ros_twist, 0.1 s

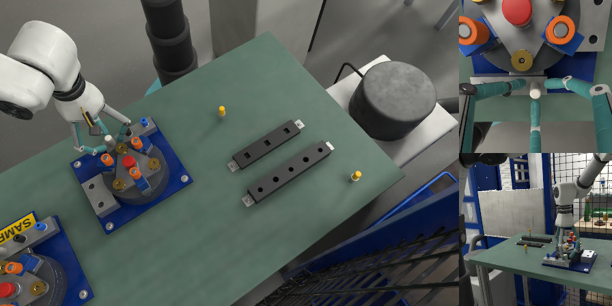R 175 -451 57, 0 0 -100, -83 -56 0, 32, tips 0 -22 199, 19 11 199, -19 11 199. Base. Camera 593 -598 742, -21 35 -91, 86 51 -1

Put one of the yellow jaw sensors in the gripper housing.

twist: {linear: {x: 0.007, y: 0.006, z: 0.100}, angular: {x: 0.00, y: 0.00, z: 0.00}}
gripper: {position: 0.031}
thumb: {thumb_x: 0.000, thumb_y: 0.000, thumb_z: 0.000}
index: {index_x: 0.000, index_y: 0.000, index_z: 0.000}
middle: {middle_x: 0.000, middle_y: 0.000, middle_z: 0.000}
cmd_vel: {linear: {x: 0.000, y: 0.000}, angular: {z: 0.00}}
